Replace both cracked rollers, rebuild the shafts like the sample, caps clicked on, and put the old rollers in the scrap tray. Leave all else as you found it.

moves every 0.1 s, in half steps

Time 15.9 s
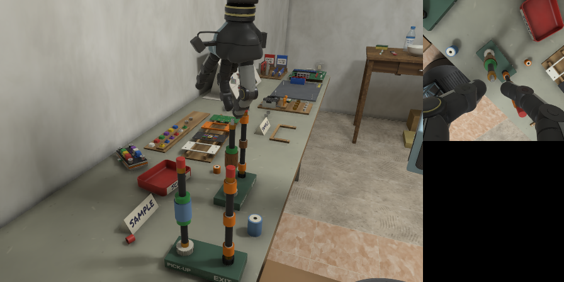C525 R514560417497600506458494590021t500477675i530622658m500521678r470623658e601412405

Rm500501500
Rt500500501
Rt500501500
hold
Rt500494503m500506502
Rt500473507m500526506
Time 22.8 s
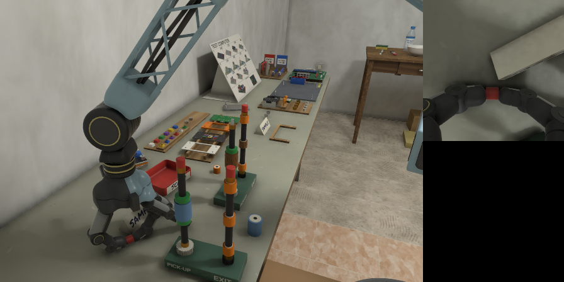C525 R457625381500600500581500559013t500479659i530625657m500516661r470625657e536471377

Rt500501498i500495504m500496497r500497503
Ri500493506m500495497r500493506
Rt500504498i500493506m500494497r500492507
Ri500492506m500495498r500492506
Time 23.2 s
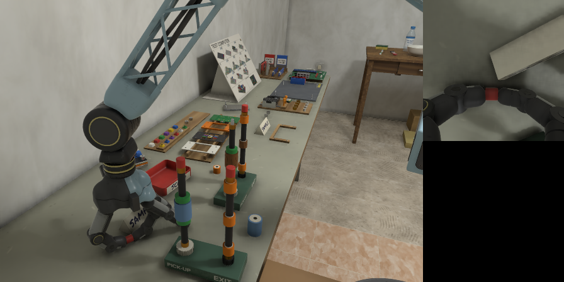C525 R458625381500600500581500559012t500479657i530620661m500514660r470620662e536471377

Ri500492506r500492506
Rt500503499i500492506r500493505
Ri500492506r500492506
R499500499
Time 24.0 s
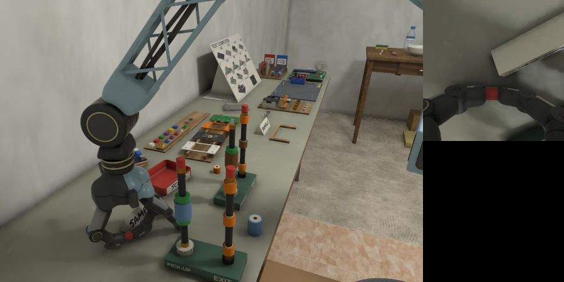C525 R457623381501600500581499559012t500479658i530607670m500515660r470608670e537470377

R501482501i500492504r500493504
R501478501
R501466501i500497502r500496502
R504446504
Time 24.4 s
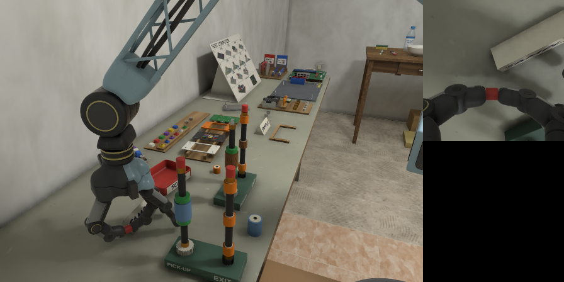C525 R457617381500600500581500559012t500479658i530600673m500515660r470601673e539466377

R510420510e531444514
R519404521
R530398535
R543406545500494500500
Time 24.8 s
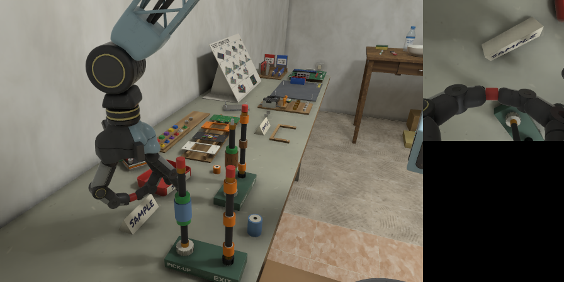C525 R462598386500600500581500559012t500479658i530600674m500515660r470601674e547453381

R549420550500480500500
R556436557501468499500
R565448568501464499500
R572452575501464499500
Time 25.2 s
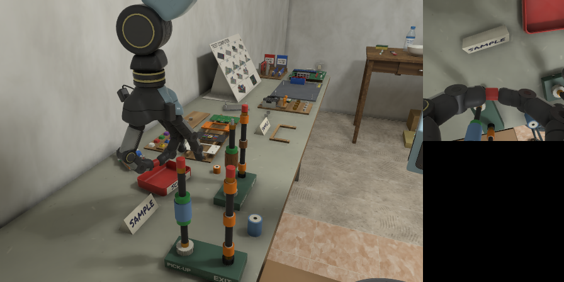C525 R474586399499600500566500575012t500479658i530600674m500515660r470601674e558439389

R576454582499468499500
R576458582500470497500
R576460582501470499500
R576460580501470499500
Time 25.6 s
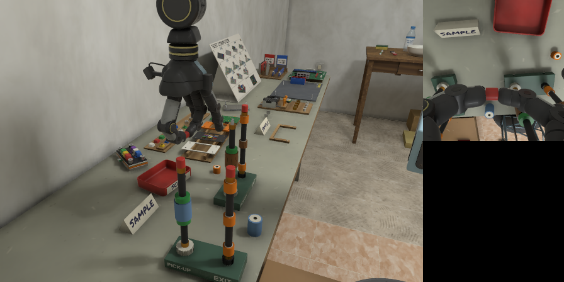C525 R489577415499600500548500588012t500479658i530600674m500515660r470601674e570428400

R577458581500470500500
R576460582500470497500
R576458582501470499500
R576460580501472499500
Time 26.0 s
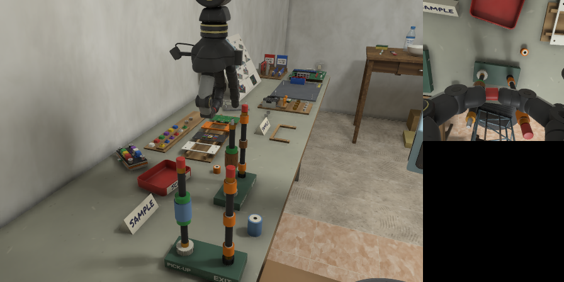C525 R505569431499600500528500596012t500479658i530600674m500515660r470601674e584419409

R577458581501472499500
R577460581500470497500
R576460582501470499500
R577464581501470499500
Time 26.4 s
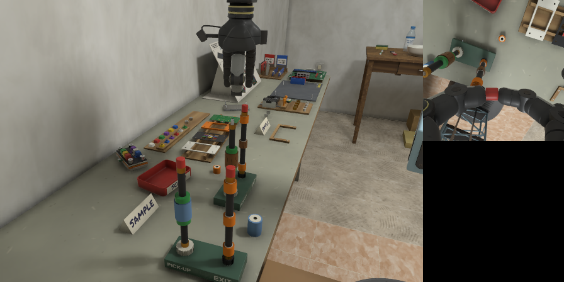C525 R520561448499600500508500600012t500479658i530600674m500515660r470601674e598413415

R579470582501466499500
R577488581500464497500
R570512577501464499500
R560542567501470499500
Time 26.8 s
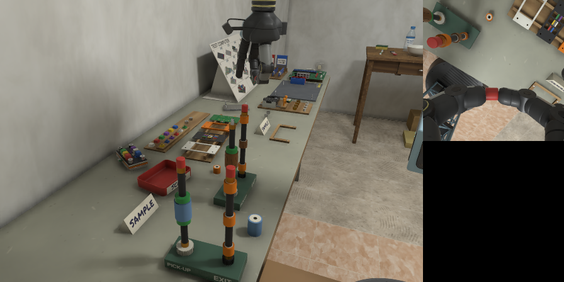C525 R535560464499600500483500599012t500479658i530600674m500515660r470601674e607410419

R547572552
R534596536
R519612521500500500500
R510616510
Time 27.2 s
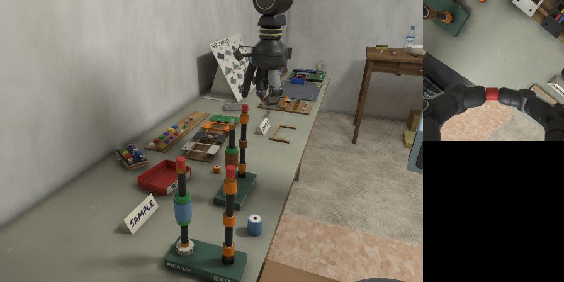C525 R541579470500600499479501598012t500479658i530600674m500515660r470601674e598415428

R501618504
R500618500
R500618497
R499616499
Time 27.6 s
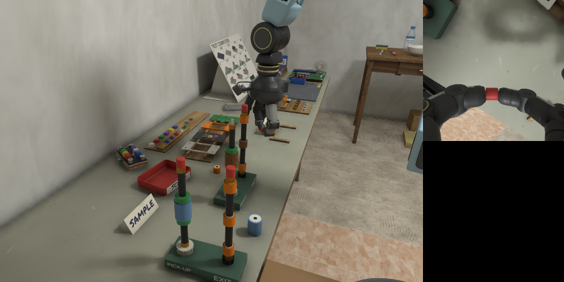C525 R542603470500600499478501598012t500479658i530600674m500515660r470601674e582427440

R499612499
R499600499
R500578500
R500552500
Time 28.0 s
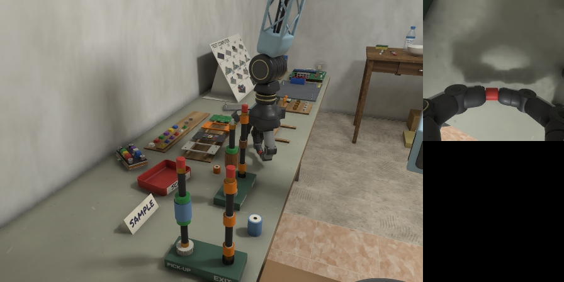C525 R542622471500600499479501598012t500479658i530600674m500515660r470601673e569441449

R500530500
R501520499
R500516500
hold
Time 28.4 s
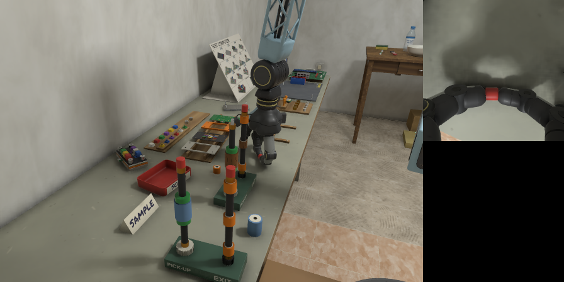C525 R542624470499600504479496598012t500479658i530602672m500515660r470603672e566443448

hold
hold
Rt500502500i500499501m500497499r500498501
Rt500501500i500499500m500499500r500499500
Rt500499500i500499500m500501500r500500501
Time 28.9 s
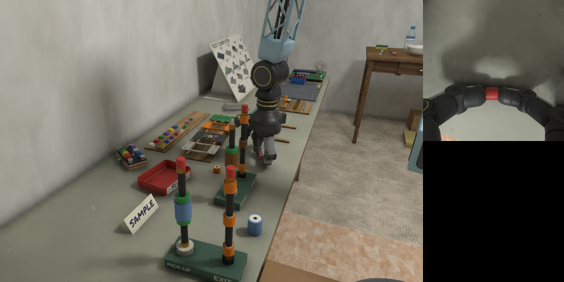C525 R542624470499600504479496598013t500479658i530603672m500515660r470604672e565443447

Ri500499500r500500501
Rt500498499i500499501m500501499
Rm500501499r500499500
Rt500495500m500504500r500500499
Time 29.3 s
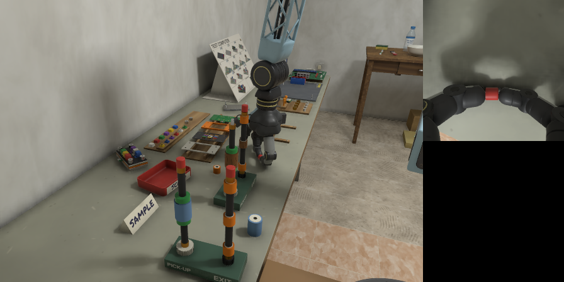C525 R542624470499600504479496598016t500478657i530605671m500516660r470607671e565443448

Rt500493500i500508495m500509500r500506495
Rt500491500i500511493m500511500r500513491
Rt500494500i500514491r500513491
Ri500514490r500511491
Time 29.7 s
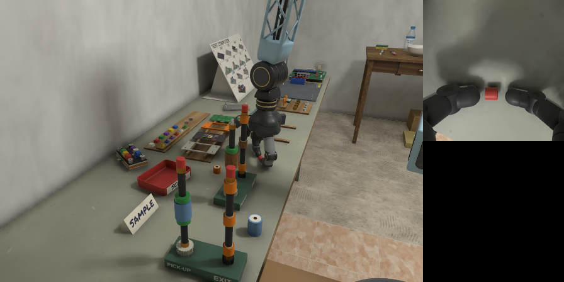C525 R542625470499600502478498598033t500470657i530616664m500526660r470618662e566444450

Ri500512490r500508493
Rt500500501i500506494r500505496
Ri500501499r500502499
hold
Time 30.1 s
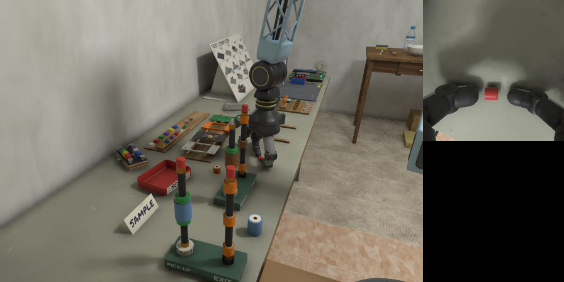C525 R542625470500600500479500598036t500469658i530624658m500528660r470626656e566444451

Ri500502498
R500498500i500502498
R500496500
R500490500
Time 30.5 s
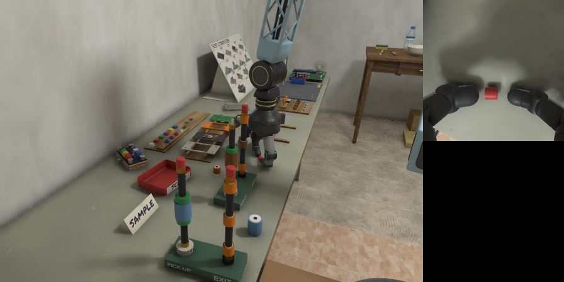C525 R542625470500600500479500598036t500469658i530623659m500528660r470625657e567444451

R500478500i500503497
R500466500
R500462500
R500470500
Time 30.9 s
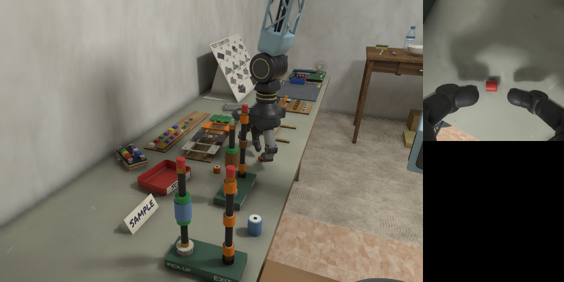C525 R541619470500600500479500598036t500469658i530623659m500528660r470625657e570439449

hold
R500496500
hold
hold
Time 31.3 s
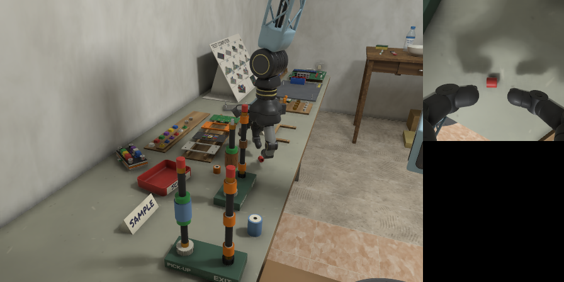C525 R541617470500600500479500598036t500469658i530623659m500528660r470625657e571438448

R501488501
R501478501e518484493
R501470499e521480490
R501474499e517482488
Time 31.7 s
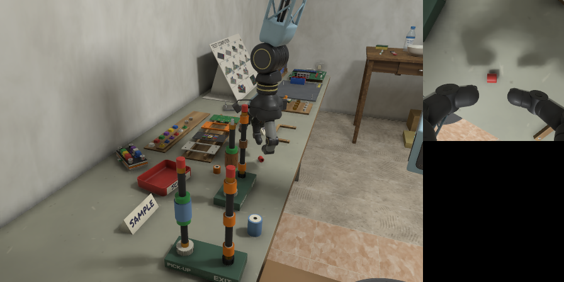C525 R542613470500600500479500598036t500469658i530623659m500528660r470625657e574435446

R500484500e510490493
Re503498497
hold
hold
Rm500501501
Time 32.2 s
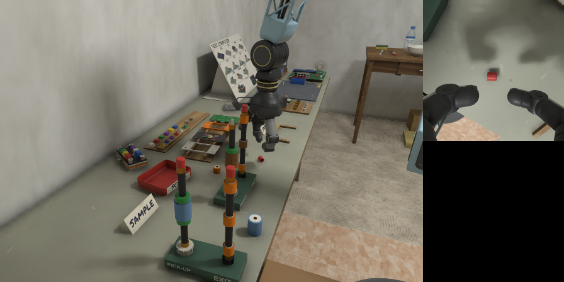C525 R542612470500600500479500598036t500469658i530623659m500528660r470625657e575434445

Rt500493507m500508507
Rt500477517m500527517
Rt500455519m500548518
Rt500450512m500552510
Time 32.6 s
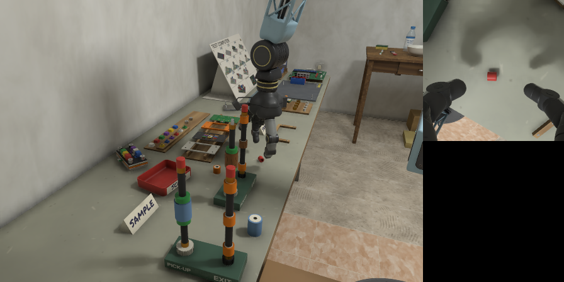C525 R542612470500600500479500598101t500440677i530623659m500564679r470625657e575434445

hold
Rt500476497m500517498
hold
hold
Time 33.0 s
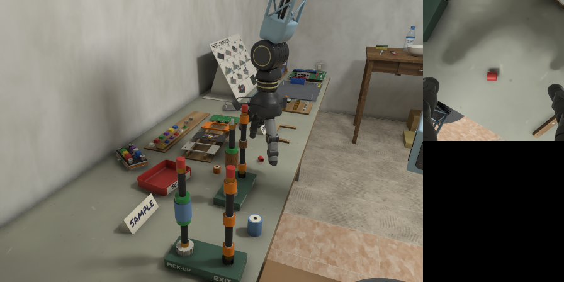C525 R542612470500600500479500598152t500409676i530623659m500590678r470625657e575434445

R496486490t500500499i500502498m500498500
R488468480t500505500m500494500
R481442465503498500500t500508500m500491500
R477426455t500510500m500490500
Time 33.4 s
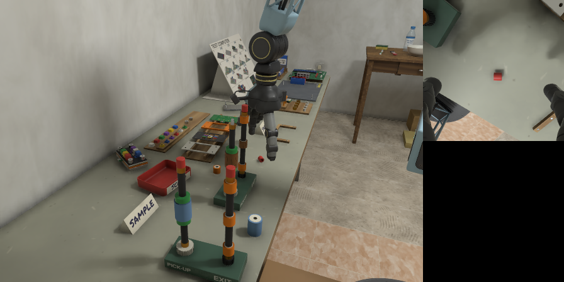C525 R539604466500600501478499598144t500415676i530622660m500582678r470625657e577430439

R471414447503498500500t500511500m500490500
R471410447503498500500t500509500m500490500
R470408445503496500500t500507500m500490500
R470408445t500506500m500489500
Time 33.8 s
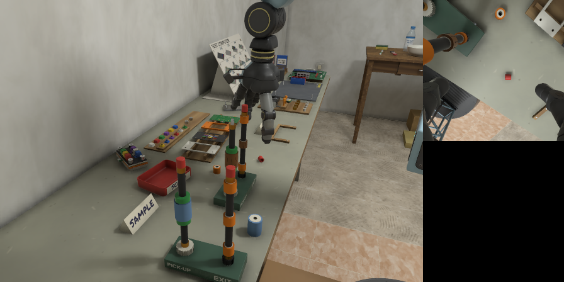C525 R533585455499600503476497597121t500425676i530622660m500570678r470625657e587420423

R468408444503498500500t500506500m500489500
R470410445503498500500t500507500m500489500
R470410445t500507499m500489499
R472414448503498500500t500508499m500489500
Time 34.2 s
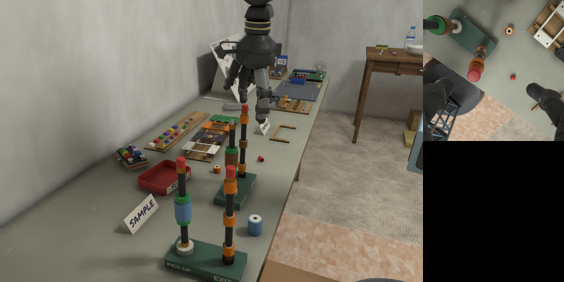C525 R527567444498600505476495597100t500433676i530622660m500556678r470625657e599413412

R475428456t500508499m500489500
R481448465500498500500t500509500m500488500
R487480479500498500500t500509500m500488500
R493504490t500510500m500488500
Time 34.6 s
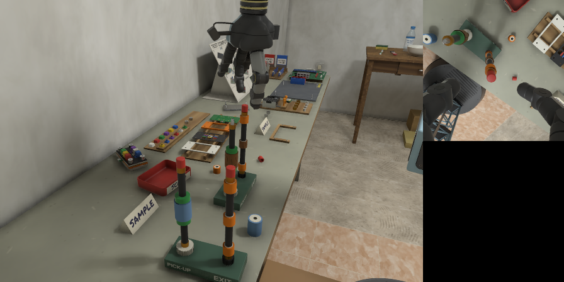C525 R523558438498600506474493596078t500442676i530622660m500543678r470625657e606410408

R497512494t500509500m500488500
Rt500509500m500488500
Rt500510500m500488500
Rt500511500m500489500
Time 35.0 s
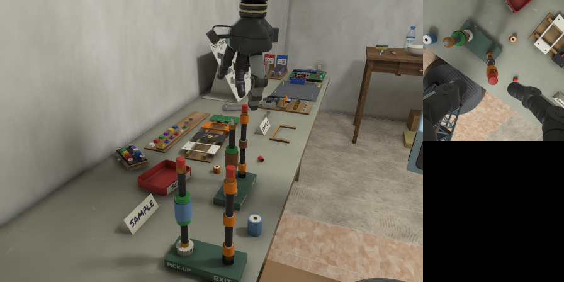C525 R523560437498600506474494596053t500452676i530622660m500529678r470625657e605410408

Rt500512500m500495500
Rt500512500m500496500
Rt500512500
Rt500512500
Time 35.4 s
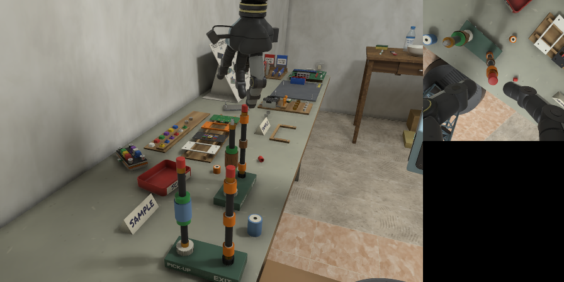C525 R523560437498600506474494596035t500466676i530622660m500524678r470625657e605410408

Rt500501500m500498500
Rt500502499i500501499m500494498r500498501
Rt500502500i500503497m500499500r500500499
Rt500505500m500501500r500501499
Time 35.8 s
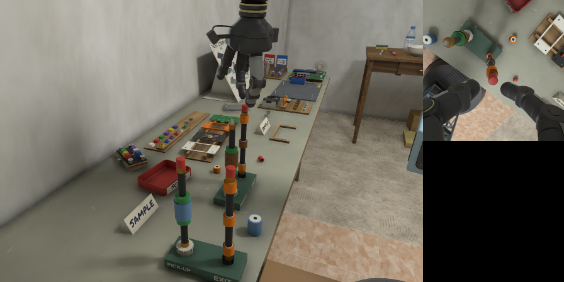C525 R523560437498600506474494596028t500469676i530621661m500521677r470623658e605410408

hold
Rt500505500
Rt500502499i500503497m500496499r500498502
Rt500501500i500504496m500501500r500499500
Rt500501500i500505496
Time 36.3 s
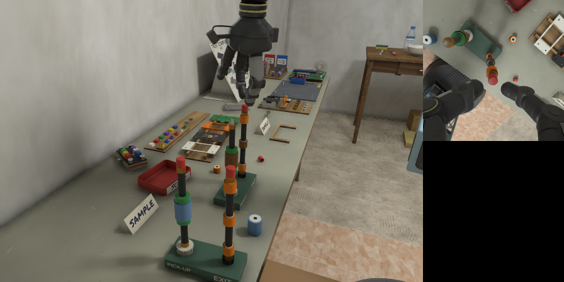C525 R523560437498600506474494596024t500474675i530620661m500521677r470623658e605410408

Ri500503497r500501499
Ri500505496
Ri500502498
R500506500
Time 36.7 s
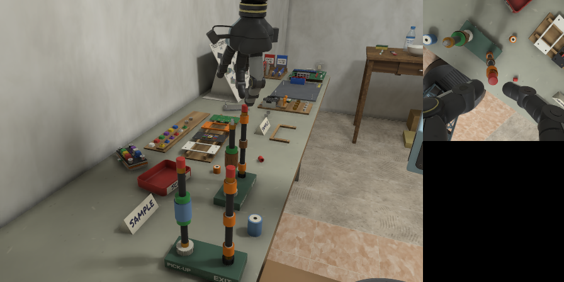C525 R523560437498600506474494596025t500474676i530625657m500523678r470625657e605410408

R500516500
R500526500
R499530499
R499528499
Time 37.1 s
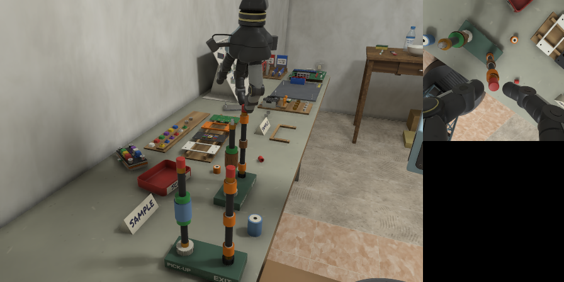C525 R523565437498600506474494596025t500474676i530625657m500523678r470625657e601411408

R500522500
R500514500
hold
R500502500
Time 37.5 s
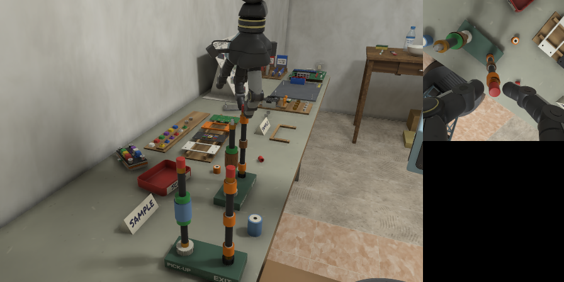C525 R523567437498600506474494596025t500474676i530625657m500523678r470625657e599412409

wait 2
R501500501t500503500m500498500
R500500503t500504500m500496500
Rt500504500
Rt500504500m500496500
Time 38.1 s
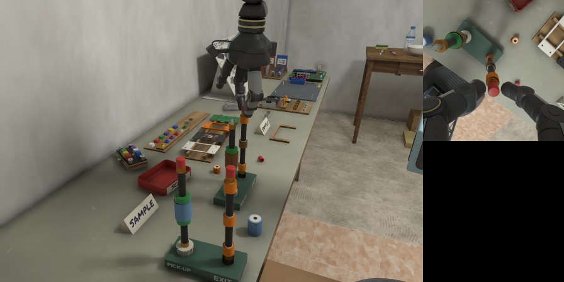C525 R523567437498600506474494596019t500478676i530625657m500520678r470625657e599412409

Rt500504500m500496500
Rt500504500m500496500
Rt500504500m500496500
Rt500501500m500499500
Rt500509496i500496503m500485494r500496503
Rt500518492i500493506m500471486r500493506
